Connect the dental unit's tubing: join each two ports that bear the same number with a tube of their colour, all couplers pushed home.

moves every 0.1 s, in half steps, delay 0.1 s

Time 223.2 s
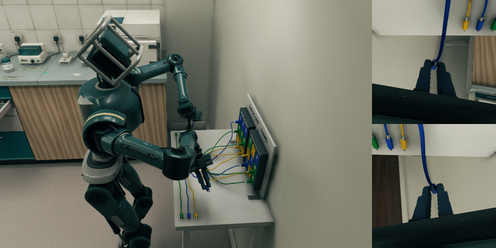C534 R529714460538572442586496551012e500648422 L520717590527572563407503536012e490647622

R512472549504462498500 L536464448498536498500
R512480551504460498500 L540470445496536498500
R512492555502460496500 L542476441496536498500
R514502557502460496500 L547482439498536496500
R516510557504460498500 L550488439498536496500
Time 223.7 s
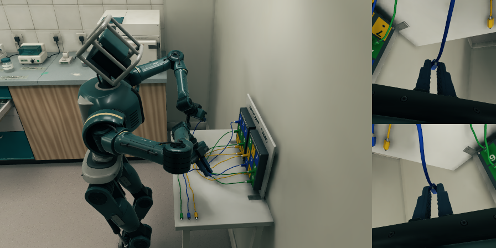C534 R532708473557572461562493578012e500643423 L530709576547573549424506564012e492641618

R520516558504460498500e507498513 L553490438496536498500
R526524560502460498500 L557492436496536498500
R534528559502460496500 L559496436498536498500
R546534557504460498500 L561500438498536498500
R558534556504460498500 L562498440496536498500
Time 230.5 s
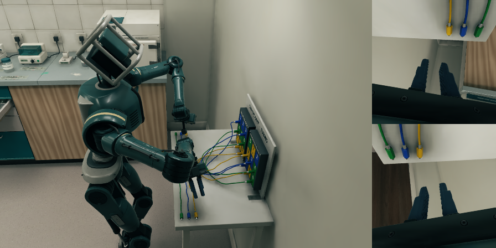C534 R521725454526572436593498536021e500652422 L509726594519572567403502525021e489651623

R487572483498536502500 L483572519502464502500
R493566489498530502500 L491562509502472502500
R494552496498522502500 L496546504502480502500
R498528500 L498524502
L498508500500496500500
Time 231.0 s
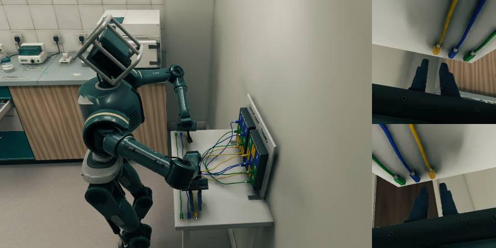C534 R518741451507570429600500510021e502663426 L506742598499570571400500499021e491662621

hold
hold
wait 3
R502498500
hold
hold
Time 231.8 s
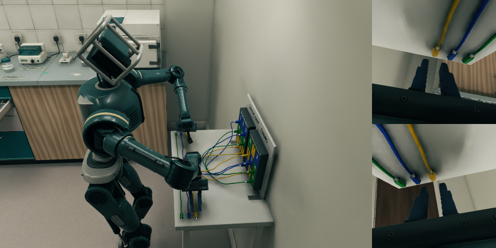C534 R518742451507571430599500510021e502664426 L506742598499571571400500499021e491663620

hold
R500516500500502500500 L502516500
R500530500 L502530500
R500536500500502500500 L500534498
R500528500 L500528500
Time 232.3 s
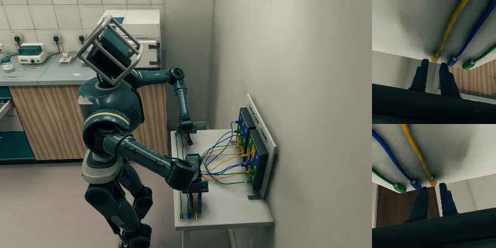C534 R518745451506571429600500509021e502665427 L506746598499570571400500498021e491665620

R498516500 L500516500
R500506500 L500506500
hold
R500502500502500500479 L500504500498500500479
hold
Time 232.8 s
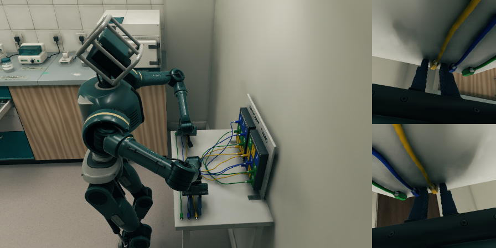C534 R518748451506570429600500508021e502668428 L506748598499570571400500498021e491667618

R504502500500500500500
hold
hold
hold
R502474502500494500500 L504476500500504500500
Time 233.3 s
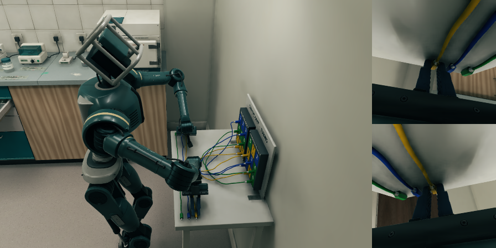C534 R518748451506571429600500508012e502668428 L506748598498570571400500498012e491667619

R504444502500488500500 L504446498500510500500
R506414506500478500500 L506416496500520500500
R507402511500468500500 L508402495500530500500
R513404517500464500500 L515406491500534500500
R518414523500462500500 L521420487502536500500
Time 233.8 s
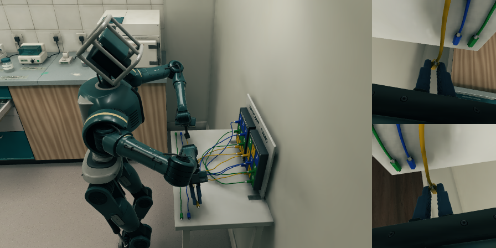C534 R520730453519571432596500527012e501658424 L508730597511571569401500516012e490657623

R524428532498462500500 L529438484502538500500
R529438538498460500500 L534456478500538500500
R535448545500460500500 L540476475500538500500
R539458547500462500500 L544490471500538500500
R542466551500462500500 L550502470502540500500
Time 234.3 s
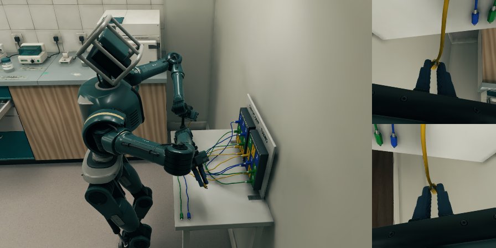C534 R528712464543571444578501562012e501644425 L518718591536571561414499551012e489645624

R546472555500460500500 L554512470500540500500
R550480558500460500500e507474521 L558520468500538500500
R554484558500462500500 L563528466500538500500
R556490560500462500500 L567534465500538500500
R560494560500460500500 L569538465500538500500
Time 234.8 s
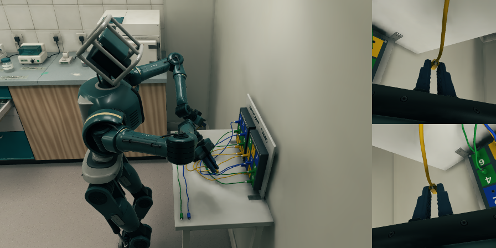C534 R540707477558571461555501584012e502639429 L532723583553571547435499576012e490645621

R564496561502460500500 L571540465500540500500e511508485
R568498559502460500500 L573540465498540500500
R570500559500460498500 L575538467498538502500
R572500557500460498500 L578536470500538502500
R576500554502462500500 L580528472500538500500
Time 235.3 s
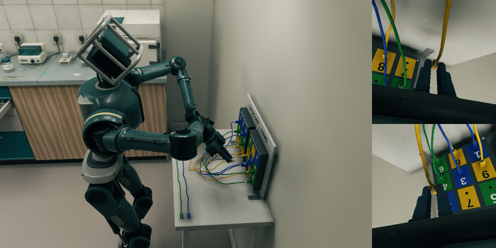C534 R558706494569571484521501598012e505638433 L551733574565572525465499594012e494649617

R575498548502462500500 L578520476500538500500e504520494
R563498539500468500500 L564512481498532500500e500524502
R548500528500476500500 L547506487498522500500e500516500
R525502514 L527502494498512500500
R508498503502496500500
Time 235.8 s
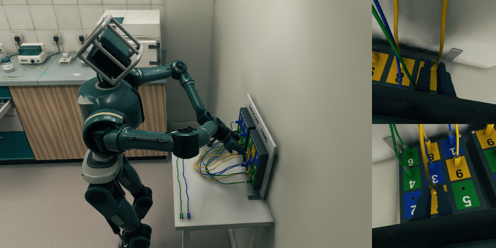C534 R574706504570571504493501600012e506640437 L568738569569572506492499600012e495653615

hold
hold
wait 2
R500502500
R500504500 L500502500
hold
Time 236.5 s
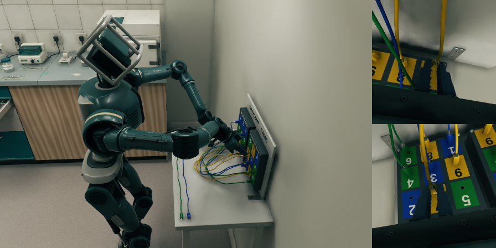C534 R574706504570571505493501600012e506640437 L568737569569572505493500600012e495653615

hold
hold
R508500499 L508500499
R516498499 L516498497502498500500
R518498499 L518500499
R514500501 L516500501
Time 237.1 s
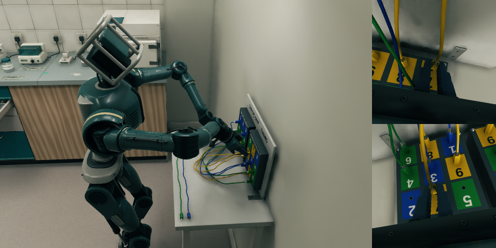C534 R576706504570571505493501600012e507641438 L570738569569572506493499600012e496654613

R514500501 L514500503
R518500503500500498500 L518500501
R526500500 L524500502
R534500500500500496500 L532500502500500498500
R540500501500500494500 L538500503
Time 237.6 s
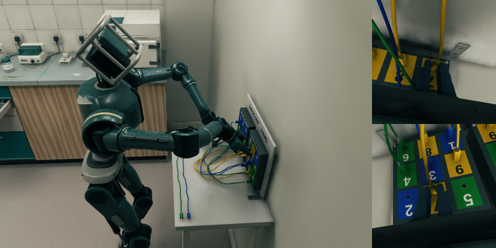C534 R579706504570572505493501600012e507641440 L573738569569572507492499600012e497654611

R542500501 L542502503498502494500
R540500501 L542502503
hold
hold
R536500501 L534502502
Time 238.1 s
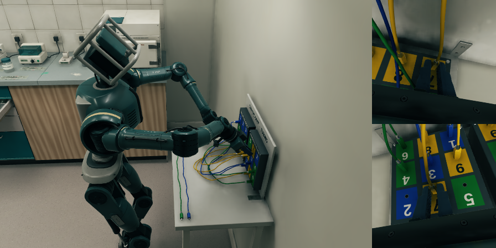C534 R580706504569572504493501600012e508642441 L575738569569572506492499600012e497655610

R526500500 L524500502500500496500
R514500499500500494500 L512500501
R504500498 L502500500498500498500
R498500498500502498500 L494500500
R496500498 L494500500500500500500
